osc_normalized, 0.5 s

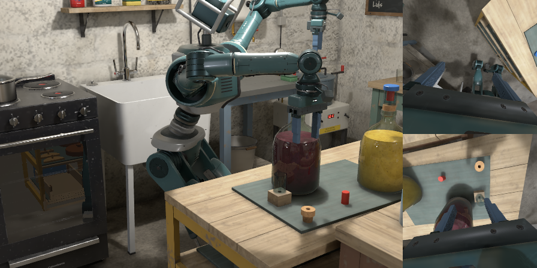R 493 -452 225, 0 0 -100, -55 -84 0, 65. L 404 321 373, 0 0 -100, 0 -100 0, 110. Base. Camera 691 -1746 628, -35 89 -29, 93 36 -2

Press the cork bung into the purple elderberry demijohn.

[0.104, -0.446, -0.553, 0.003, -0.005, -0.165, -0.17, 0.000, 0.000, 0.000, 0.000, 0.000, 0.000, -1.00, 0.000, 0.000, 0.000]
